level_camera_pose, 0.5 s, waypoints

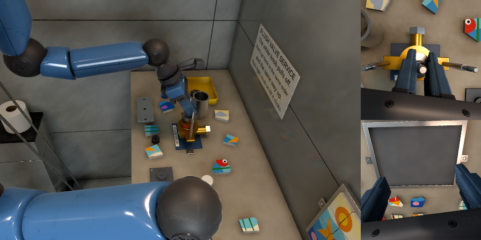R 29 524 164, 0 100 0, -29 0 96, 94. L 70 593 673, 50 87 0, -1 0 -100, 16. Base. Camera 722, 4 69 72, 100 -6 0
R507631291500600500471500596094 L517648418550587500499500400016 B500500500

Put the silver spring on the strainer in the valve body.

L518650418550587500499500400028
